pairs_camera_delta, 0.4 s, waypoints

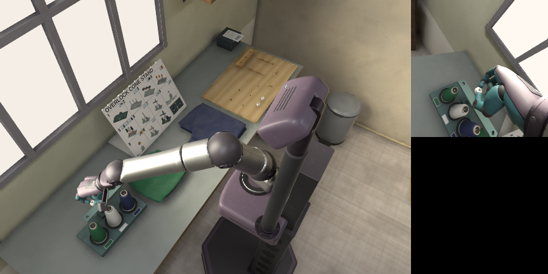R -400 233 1192, -8 59 80, -99 -10 -2, 5, tips 18 32 107, 18 60 109, 6 45 62, -10 42 56, -22 42 51. Base. Camera 1363, 1 -61 -79

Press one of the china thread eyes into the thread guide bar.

position x=-28 y=+40 z=+7 rotation rx=-0.1 ry=-2.3 rz=-2.3 grip=-5 thumb thumb_x=+0 thumb_y=+8 thumb_z=-5 index index_x=+1 index_y=-10 index_z=-5 middle middle_x=+0 middle_y=+0 middle_z=+0 ring ring_x=+0 ring_y=+0 ring_z=+0 little little_x=+1 little_y=-1 little_z=+1 | base forward=+0 left=+0 turn_left=+0.0
